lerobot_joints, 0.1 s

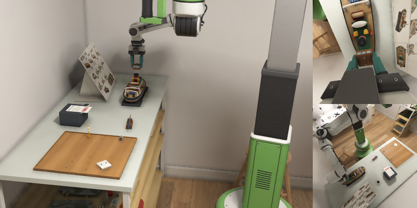R joints 81 88 -108 92 87 -72 -91, 752 -392 1025, 0 0 -100, 97 23 0, 43. Torso joints 580. Base. Camera -148 1606 1692, 33 -86 -39, -93 -37 2
{"j1.pos": 80.5, "j2.pos": 87.7, "j3.pos": -108.4, "j4.pos": 92.0, "j5.pos": 87.2, "j6.pos": -71.8, "j7.pos": -91.0, "grip.pos": 46, "t1.pos": 580.4, "forward.pos": 0.0, "left.pos": 0.0, "turn_left.pos": 0.0}

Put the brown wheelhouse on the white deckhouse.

{"j1.pos": 80.0, "j2.pos": 86.2, "j3.pos": -109.0, "j4.pos": 89.7, "j5.pos": 86.2, "j6.pos": -71.1, "j7.pos": -92.5, "grip.pos": 43, "t1.pos": 580.4, "forward.pos": 0.0, "left.pos": 0.0, "turn_left.pos": 0.0}
